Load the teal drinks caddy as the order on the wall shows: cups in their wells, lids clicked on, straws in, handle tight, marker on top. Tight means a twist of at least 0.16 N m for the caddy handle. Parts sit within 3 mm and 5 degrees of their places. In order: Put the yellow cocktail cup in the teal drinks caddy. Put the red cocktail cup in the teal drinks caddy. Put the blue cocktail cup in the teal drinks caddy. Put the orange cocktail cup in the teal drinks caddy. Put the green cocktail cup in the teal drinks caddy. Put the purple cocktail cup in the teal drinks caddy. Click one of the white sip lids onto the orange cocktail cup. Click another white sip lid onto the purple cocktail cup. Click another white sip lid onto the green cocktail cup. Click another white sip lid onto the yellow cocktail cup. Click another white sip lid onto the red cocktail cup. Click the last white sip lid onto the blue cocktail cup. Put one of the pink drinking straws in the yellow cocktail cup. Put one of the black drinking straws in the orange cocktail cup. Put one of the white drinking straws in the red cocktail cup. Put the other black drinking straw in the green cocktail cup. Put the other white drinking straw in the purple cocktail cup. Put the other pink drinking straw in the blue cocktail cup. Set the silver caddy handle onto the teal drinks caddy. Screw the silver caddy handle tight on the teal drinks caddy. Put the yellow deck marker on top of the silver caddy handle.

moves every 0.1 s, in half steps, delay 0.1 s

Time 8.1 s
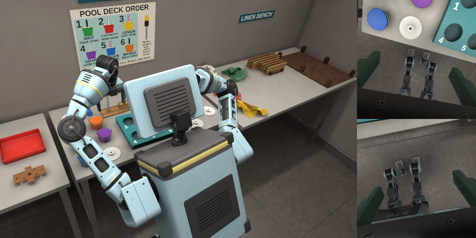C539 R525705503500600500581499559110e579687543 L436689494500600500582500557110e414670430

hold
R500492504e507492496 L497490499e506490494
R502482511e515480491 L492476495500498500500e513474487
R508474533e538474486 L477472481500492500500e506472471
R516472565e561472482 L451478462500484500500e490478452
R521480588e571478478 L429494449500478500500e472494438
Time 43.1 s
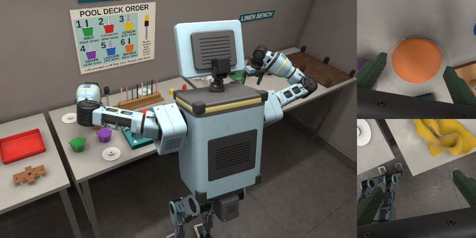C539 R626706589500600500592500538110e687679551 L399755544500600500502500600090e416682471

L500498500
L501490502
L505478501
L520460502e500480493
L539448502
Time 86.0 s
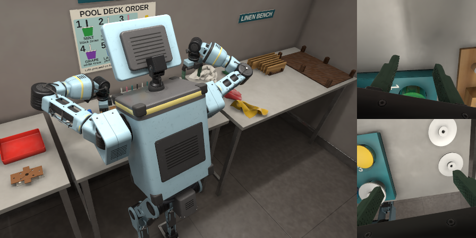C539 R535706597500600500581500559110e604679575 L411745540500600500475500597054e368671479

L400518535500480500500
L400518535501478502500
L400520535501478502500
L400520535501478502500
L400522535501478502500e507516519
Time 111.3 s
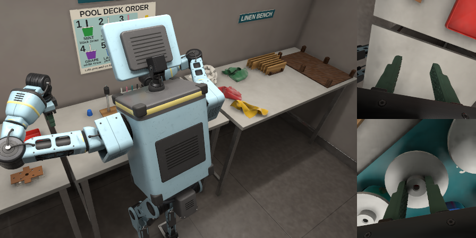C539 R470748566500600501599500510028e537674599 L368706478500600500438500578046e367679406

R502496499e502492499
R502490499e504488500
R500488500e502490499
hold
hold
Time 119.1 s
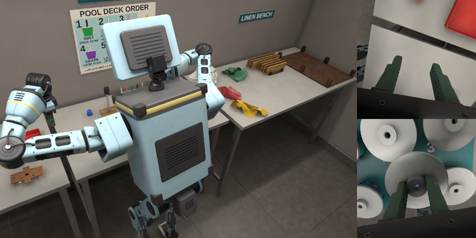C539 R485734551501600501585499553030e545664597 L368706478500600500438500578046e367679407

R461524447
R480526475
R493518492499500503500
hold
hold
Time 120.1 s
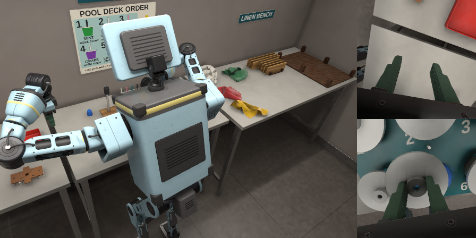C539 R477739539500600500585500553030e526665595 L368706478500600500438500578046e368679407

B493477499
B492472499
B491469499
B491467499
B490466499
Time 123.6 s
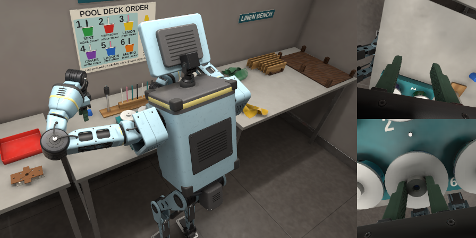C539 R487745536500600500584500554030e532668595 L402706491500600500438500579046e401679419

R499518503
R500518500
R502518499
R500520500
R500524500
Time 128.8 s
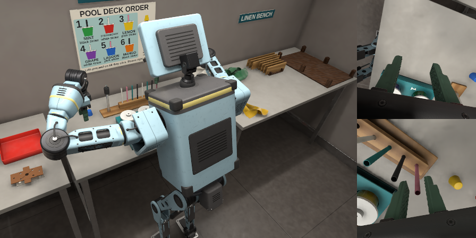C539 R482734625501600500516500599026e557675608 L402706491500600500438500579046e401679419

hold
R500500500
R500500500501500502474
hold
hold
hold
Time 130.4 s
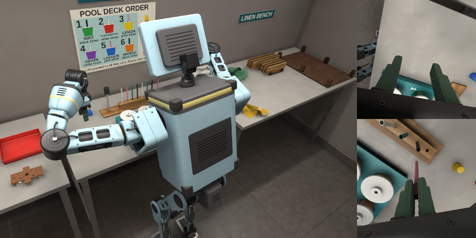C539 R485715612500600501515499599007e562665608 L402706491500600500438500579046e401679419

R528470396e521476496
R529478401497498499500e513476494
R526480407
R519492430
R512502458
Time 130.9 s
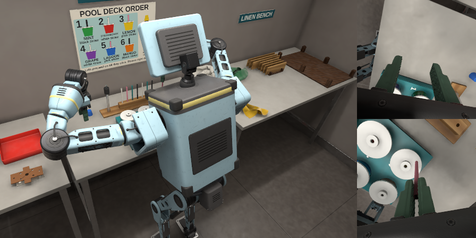C539 R493707586500600501513499599007e568658606 L402706491500600500438500579046e401679419

R506504480
hold
hold
hold
R498514497
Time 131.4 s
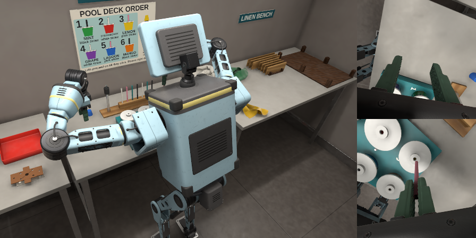C539 R495708580500600500514500599007e568658606 L402706491500600500438500579046e401679419

R498530492
R498536492
R500534496
R502532499
R500534500
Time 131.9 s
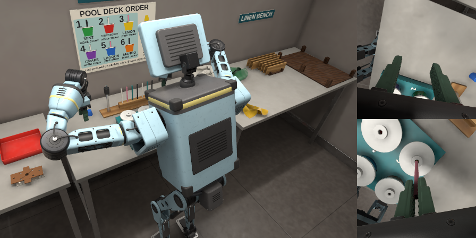C539 R495716579500600500514500599007e566661607 L402706491500600500438500579046e401679419

R500548500e495516503
R500562500
R501570497
R502568499
R500550500
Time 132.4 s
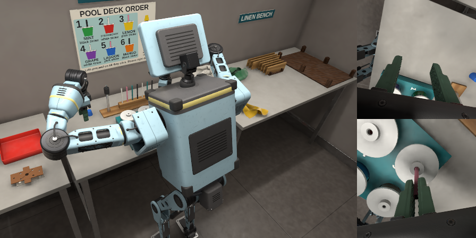C539 R495731579500600500514500599007e566668609 L402706491500600500438500579046e401679419

R500532500
R501516497
hold
hold
hold
R502506499499498498519
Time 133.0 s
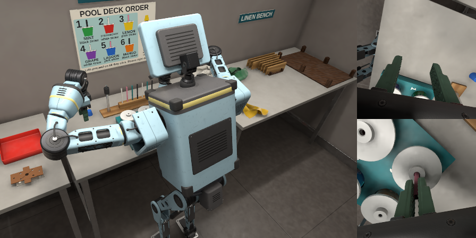C539 R495736579500600501514500599007e565672609 L402706491500600500438500579046e401679419

hold
hold
hold
R498490501
R498478501
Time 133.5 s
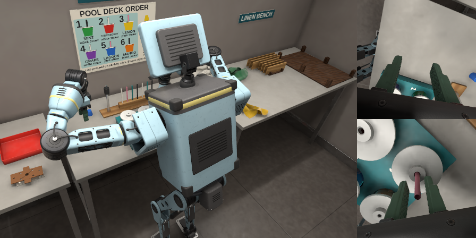C539 R495737579500600500513500599026e565672610 L402706491500600500438500579046e401679419

R498462501e505476497
R498444504e506466494
R490440522e506468494
R476452549
R464470571
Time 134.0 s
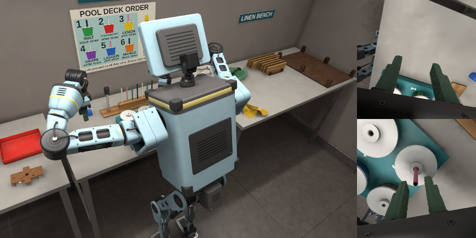C539 R494726581500600500513500599026e566666608 L402706491500600500438500579046e401679419

R457484587
R454496593
R454502593502498499500e464510494
R454506591e460510492
R457512587e454514490
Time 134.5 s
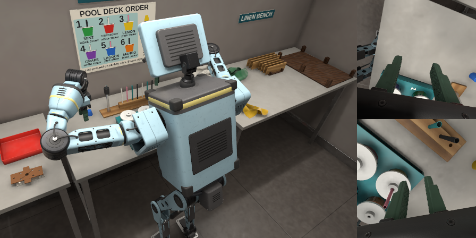C539 R482721603500600499512501599026e559668607 L402706491500600500438500579046e401679419

R465516570e457516491
R478516544e473512493
R490514522
R496508509
R499502503501498502500
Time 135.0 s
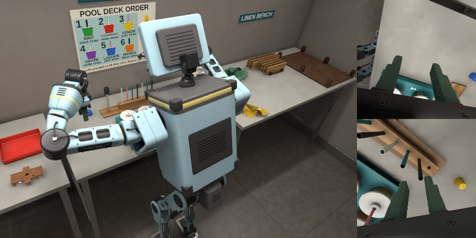C539 R474724619500600499512501599026e550671605 L402706491500600500438500579046e401679419

hold
hold
R499508503
R500520507
R500538504
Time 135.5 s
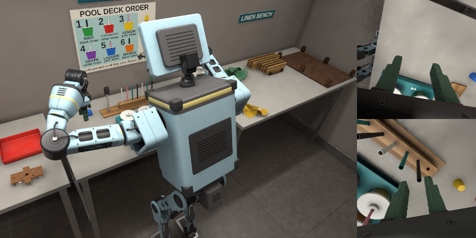C539 R474725619500600500511500599026e550672606 L402706491500600500438500579046e401679419

R501548502
R500540500
R500528500
R500514500
hold
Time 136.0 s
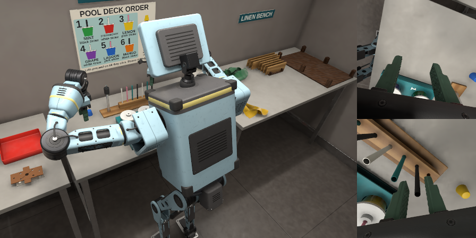C539 R474735620500600500511500599026e550677606 L402706491500600500438500579046e401679419

hold
R500500500500500500474
hold
hold
hold
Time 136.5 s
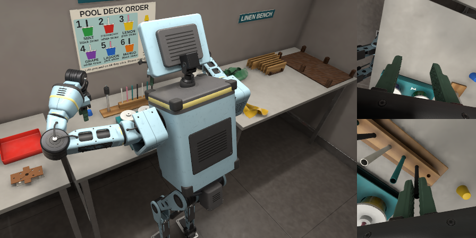C539 R474736620500600500511500599007e550677606 L402706491500600500438500579046e401679419

R500498500
R500484500
R500468500
R500450500e500470496
R504438495e504462495
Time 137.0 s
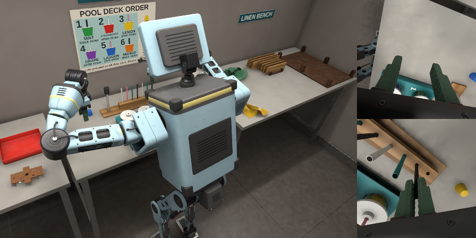C539 R474731620500600500511500599007e550676606 L402706491500600500438500579046e401679419

R522438475
R542446454
R558454437
R564460424e568470508
R563468415e561474505
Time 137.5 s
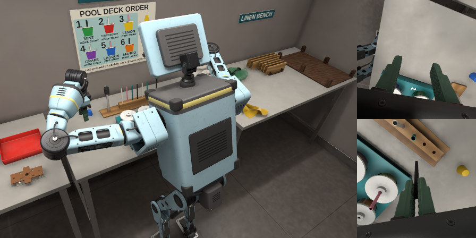C539 R484716609499600501511499599007e560667607 L402706491500600500438500579046e401679419

R560472410e552476501
R556474408e544480499
R554474404e535474495
R550478402
R546480398497500499500
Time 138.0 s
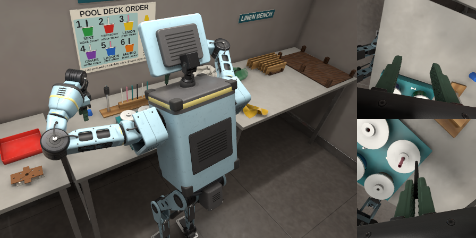C539 R500709584500600501511499599007e573659607 L402706491500600500438500579046e401678419

R539480395
R535484395e489466486
R528492396e476466484
R524498404e471466483
R516508430e474478488
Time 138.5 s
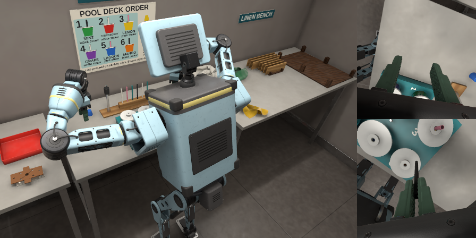C539 R510706557500600501511499599007e572652604 L402706491500600500438500579046e401679419

R507514458e478494495
R503512482
hold
R500502500498500501500
hold
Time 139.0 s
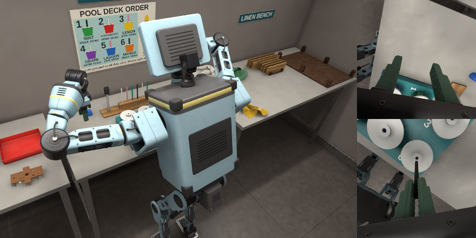C539 R512708549500600500511500599007e568649602 L402706491500600500438500579046e401679419

R500502500
R498514501
R498530501
R498536501
R498534501
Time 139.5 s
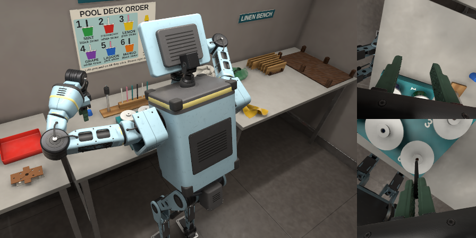C539 R512712549500600500511500599007e567651603 L402706491500600500438500579046e401679419

R500532500
R500534500
R500548500
R499562498e484524508
R501570497
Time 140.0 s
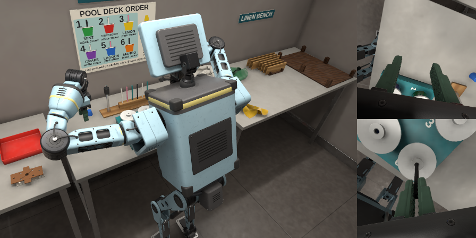C539 R512723550500600500511500599007e564656605 L402706491500600500438500579046e401679419

R502568499
R500552500
R502534499
R502516499
hold
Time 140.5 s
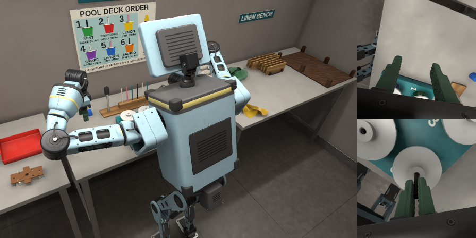C539 R512737550500600500511500599007e560664607 L402706491500600500438500579046e401679419

hold
hold
R501506497500498500519
hold
R500504500500500500500
hold
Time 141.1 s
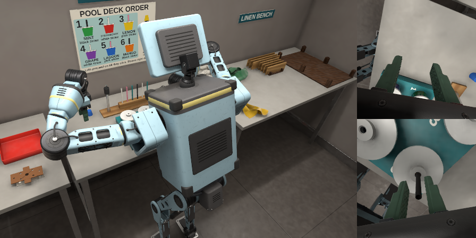C539 R512738549500600500511500599026e560665607 L402706491500600500438500579046e401679419

R499492503
R500478500
R496458505
R490436511
R477430528
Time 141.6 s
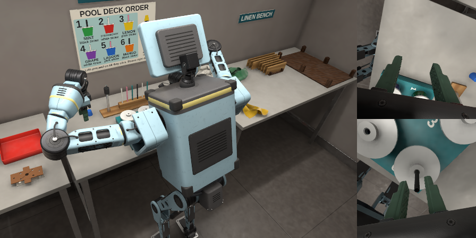C539 R511731550500600500511500599026e562662607 L402706491500600500438500579046e401679419

R458440551e516476495
R444456569
R437472578502500499500
R435486579
R434492580
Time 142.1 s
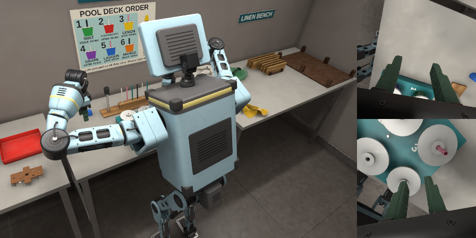C539 R498718566500600500511500599026e564658606 L402706491500600500438500579046e401679419

R432500581e470510497
R432504581e466508495
R434506580e459516494
R434508580e455516492
R435514582502500499500e449520489
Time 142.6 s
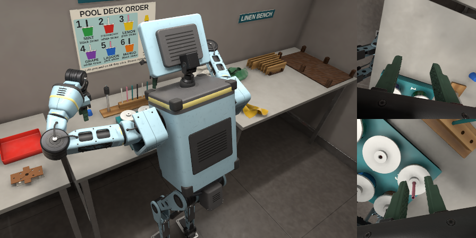C539 R479718588500600499511501599026e556662605 L402706491500600500438500579046e401679419

R432512581e446520484
R434518577e439524481
R440524571e438530479
R454526556503498501500e448526480
R471524534
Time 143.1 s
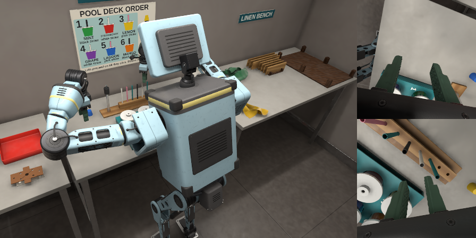C539 R462722608500600499510501599026e540668601 L402706491500600500438500579046e401679419

R486520515
hold
R498502501
hold
hold
R496510498
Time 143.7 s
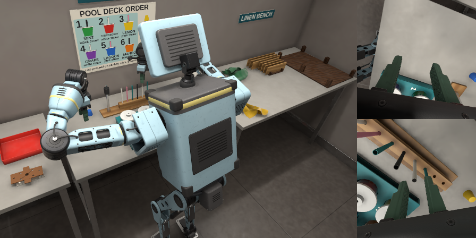C539 R460725611500600500510500600026e536671599 L402706491500600500438500579046e401679419

R494520494
R497536495
R501546497
R500540500
R500526500
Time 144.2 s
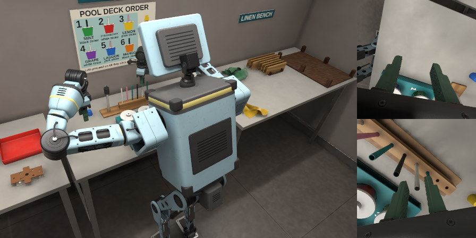C539 R459732610500600500510500600026e535675599 L402706491500600500438500579046e401679419

R499514498
hold
R500500500
R501500502500500500474
hold
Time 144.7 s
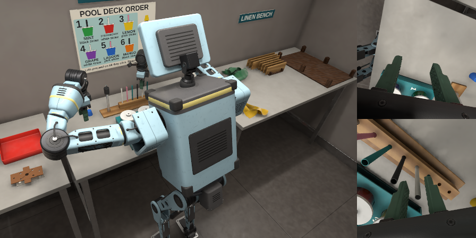C539 R459736610500600500510500600026e535677599 L402706491500600500438500579046e401679419

R500500500
hold
R500498500
R500484500
R500468500
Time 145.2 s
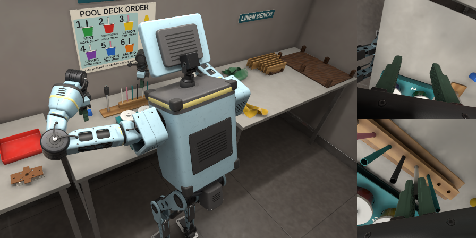C539 R459735610500600500510500600007e535677599 L402706491500600500438500579046e401679419

R501446497e500466496
R502430492e501460495
R507428465e512458497
R516434437e522456501
R523446414500498500500e524456502
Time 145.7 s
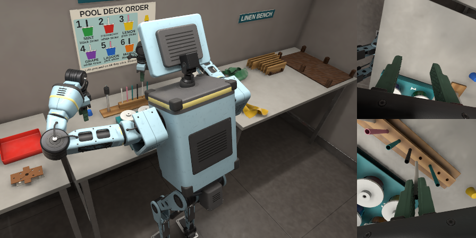C539 R460719605500600501509499600007e537669598 L402706491500600500438500579046e401679419

R525456403
R525466398497498499500
R527470397497498499500
R525474398e504470491
R523480407497498499500e500470488
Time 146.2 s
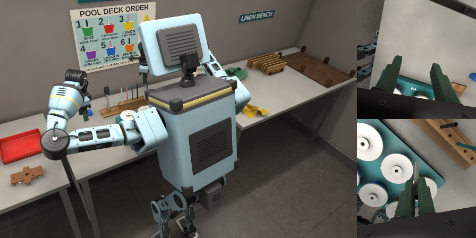C539 R468709579500600501508499600007e542659599 L402706491500600500438500579046e401679419

R516494430
R510502459
R506504482
R501502495500500500500
hold
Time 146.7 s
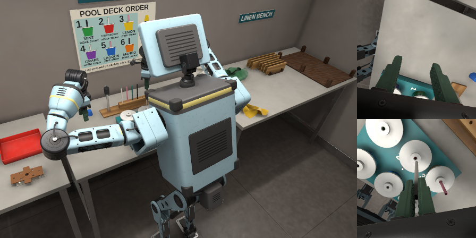C539 R471708566500600500507500600007e542655597 L402706491500600500438500579046e401679419

hold
R497516499
R496530498
R496536498
R496532498
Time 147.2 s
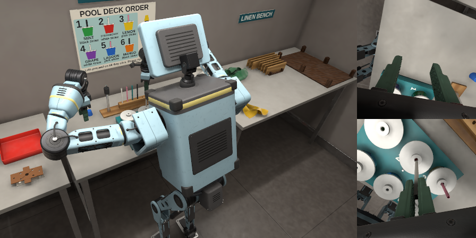C539 R471712565500600500507500600007e541657597 L402706491500600500438500579046e401679419

R499530498
R500532500
R500548500
R502564499e494526506
R501570497e494528506
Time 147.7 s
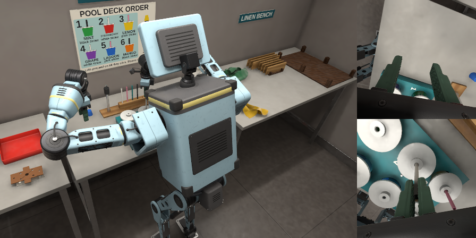C539 R470723565500600500507500600007e540662598 L402706491500600500438500579046e401679419

R500566500e494532506
R500552500e492526502
R500534500
R501516497
hold
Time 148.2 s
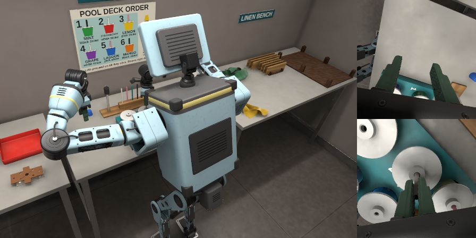C539 R470736565500600500507500600007e538669599 L402706491500600500438500579046e401679419

hold
R500504500
R500504500498498501519
hold
R502504499500500500500
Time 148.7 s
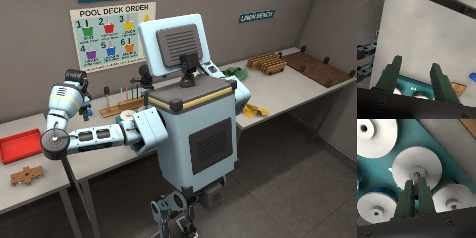C539 R470737565500600500506500600015e538669599 L402706491500600500438500579046e401679419

R500500500
R500496500
R500486500
R498472501
R498452504
